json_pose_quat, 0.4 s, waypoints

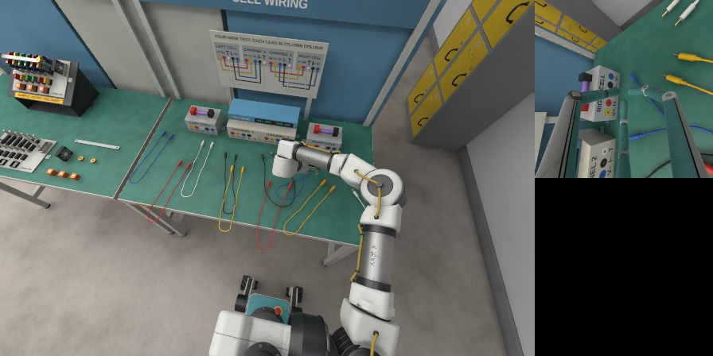R 745 -111 98, 61 -51 -60, -47 38 -80, 18, tips 0 -15 199, 13 7 200, -13 7 200. Base. Camera 127 9 985, 47 10 -88, 20 -98 0
{"arm": {"position": [0.745, -0.111, 0.098], "rotation": [0.189, -0.383, 0.809, -0.403], "gripper": 0.018, "thumb": [0.000, -0.015, 0.199], "index": [0.013, 0.007, 0.200], "middle": [-0.013, 0.007, 0.200]}, "base": [0.000, 0.000, 0.000]}

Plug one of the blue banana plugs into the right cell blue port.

{"arm": {"position": [0.764, -0.143, 0.050], "rotation": [0.165, -0.323, 0.830, -0.424], "gripper": 0.017, "thumb": [0.000, -0.014, 0.200], "middle": [-0.013, 0.008, 0.200]}, "base": [0.000, 0.001, 0.000]}
